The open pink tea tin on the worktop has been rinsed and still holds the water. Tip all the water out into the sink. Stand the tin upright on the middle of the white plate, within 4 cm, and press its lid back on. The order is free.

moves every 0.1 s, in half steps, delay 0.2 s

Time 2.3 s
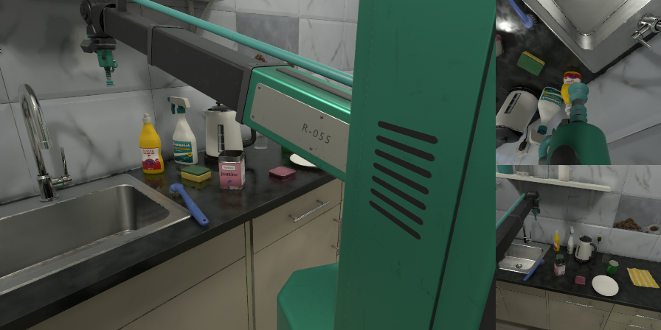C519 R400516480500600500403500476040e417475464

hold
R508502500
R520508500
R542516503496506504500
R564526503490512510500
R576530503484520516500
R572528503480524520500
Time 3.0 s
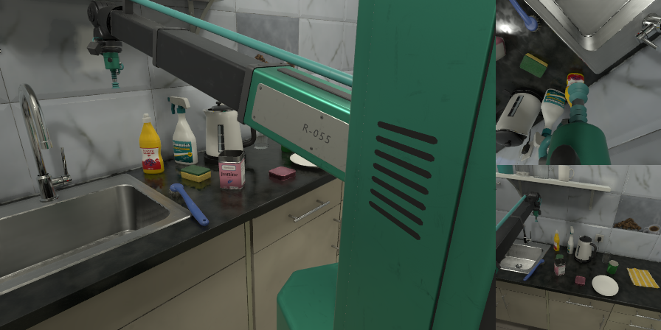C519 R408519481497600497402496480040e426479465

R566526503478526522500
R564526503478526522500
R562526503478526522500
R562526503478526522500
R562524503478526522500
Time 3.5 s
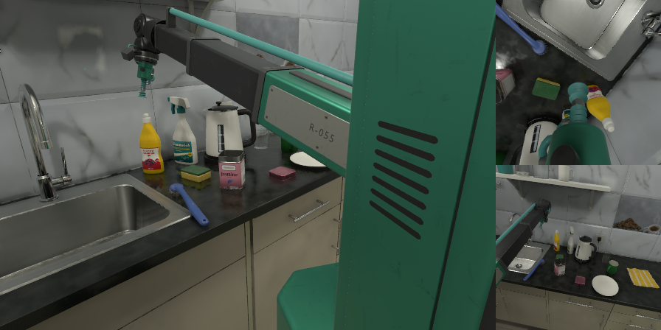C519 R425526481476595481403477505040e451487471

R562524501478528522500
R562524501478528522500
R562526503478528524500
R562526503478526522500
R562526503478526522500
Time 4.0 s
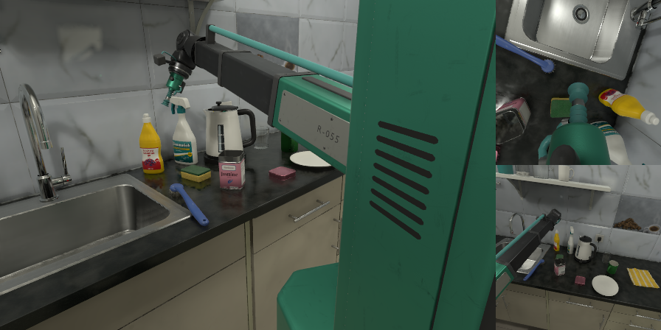C519 R441533482453584472414462533040e476498474

R562526503478526522500
R564526503478526522500
R564524503478526522500
R562524501478526522500
R562524503478526522500
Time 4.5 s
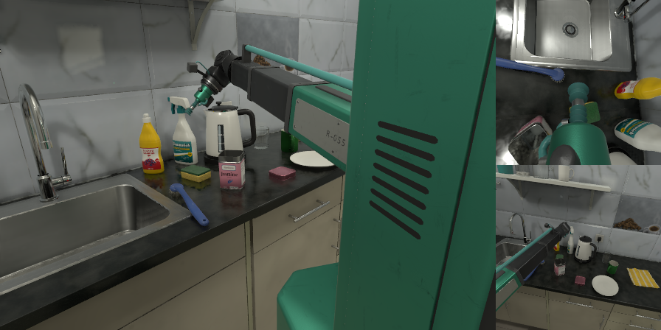C519 R457539482431566471432456559040e500512474

R562526503478526522500
R562526503478528522500
R562526501478528522500
R560524501478526522500
R560526503478526522500
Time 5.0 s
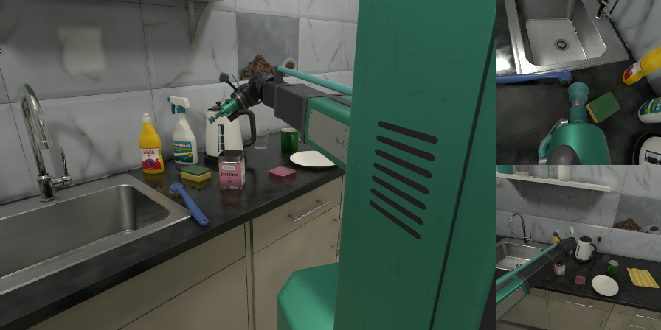C519 R473546483414545479458460581040e522526469

R562526503478526522500
R562526503478526522500
R562528503478526522500
R560530503478526520500
R558532501478526522500
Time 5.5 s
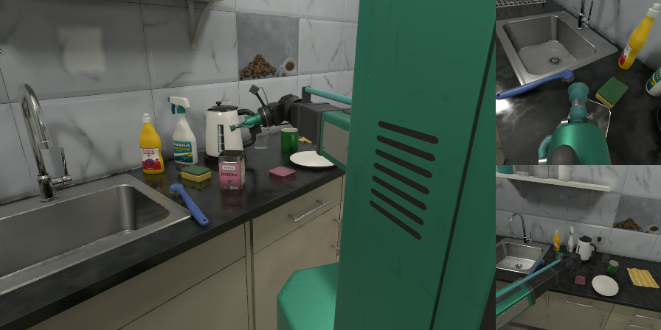C519 R488552483403524493486472595040e540540462

R556536501478528522500
R552542503478528522500
R548550503478526520500
R542566503480524518500
R534580503484518516500
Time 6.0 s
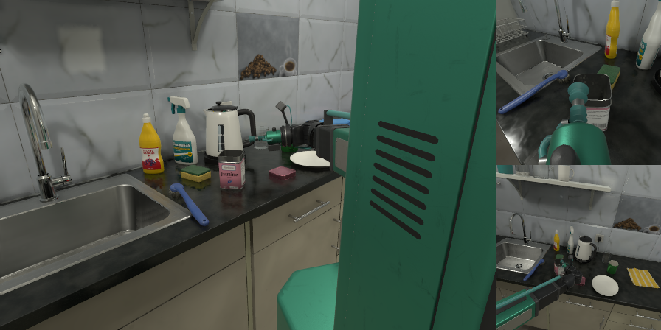C519 R502563484401506513513491599040e553556453

R522572502490512510500
R510554502
R502528500
R500512500
hold
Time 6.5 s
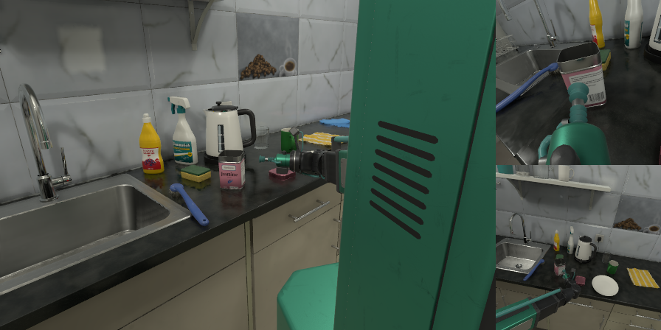C519 R508578484403500522522500597040e556571449

hold
R498500500500500500460
R494506502
R486514506
R474524510
R462530511
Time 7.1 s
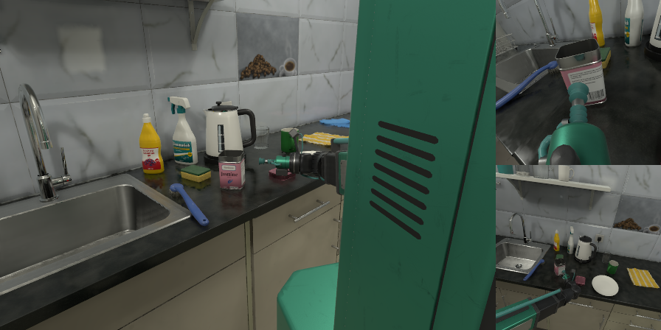C519 R507579484403500522522500597000e555573450

R458528511
R462520511
R468510509
R472504508
R478500506
